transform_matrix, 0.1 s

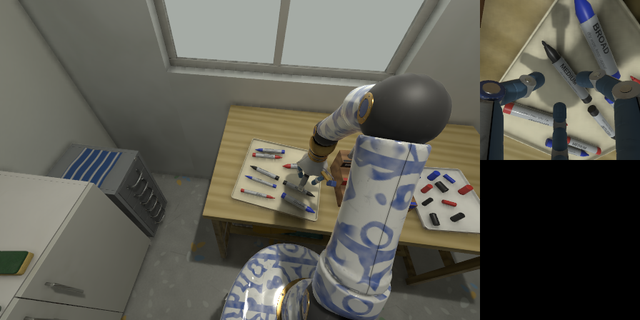R 474 -23 67, -1 0 -100, -2 100 0, 43, tips 0 -29 146, 26 15 146, -25 14 146. Base. Camera 14 161 750, 61 8 -79, 13 -99 0
matrix: -1.000 -0.022 -0.007 0.474 -0.022 1.000 0.000 -0.023 0.007 0.000 -1.000 0.067; gripper: 0.043; thumb: 0.000 -0.029 0.146; index: 0.026 0.015 0.146; middle: -0.025 0.014 0.146
base: 0.000 0.000 0.000

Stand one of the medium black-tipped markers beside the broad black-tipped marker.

matrix: -1.000 -0.023 -0.007 0.473 -0.023 1.000 -0.001 -0.023 0.007 0.000 -1.000 0.051
